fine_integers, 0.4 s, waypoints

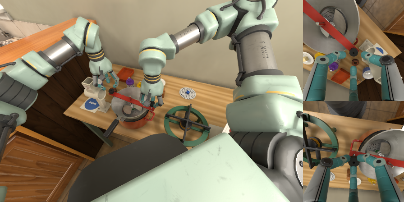R 371 -157 199, 0 1 -100, 91 41 0, 21, tips 0 -17 146, 16 9 146, -17 10 146. L 557 4 218, 0 0 -100, -44 90 0, 43, tips 0 30 146, 25 -15 146, -26 -15 147. Base. Head -24 52. Camera 96 -32 605, 56 -25 -79, -41 -91 0
37070,-15698,19883,-17004,-26388,-70,2108,0,-1747,14590,1559,943,14590,-1731,988,14587,55677,397,21835,-7135,30574,60,4330,0,2983,14611,2546,-1477,14638,-2566,-1494,14673,0,0,0,-4193,9061

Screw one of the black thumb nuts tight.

37076,-15698,18660,-17083,-26331,-59,619,0,-783,14117,227,302,13898,-297,234,13882,55692,456,21871,-7067,30571,14,4317,0,2992,14609,2557,-1478,14632,-2571,-1506,14668,39,27,3,-4188,9063
